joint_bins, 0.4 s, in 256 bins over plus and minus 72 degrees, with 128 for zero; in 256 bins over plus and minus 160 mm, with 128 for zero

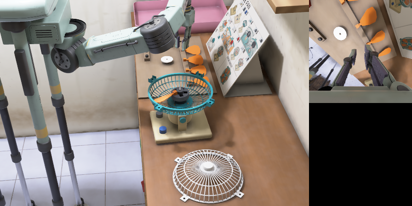R joints 26 110 -83 105 -67 95 18, 629 218 134, -4 -5 -100, 88 -47 -1, 22. Torso joints 609. Base. Camera 578 -1473 1084, -3 81 -59, 100 2 -3

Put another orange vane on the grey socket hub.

104 128 112 110 129 119 189 47 129 128 128 128
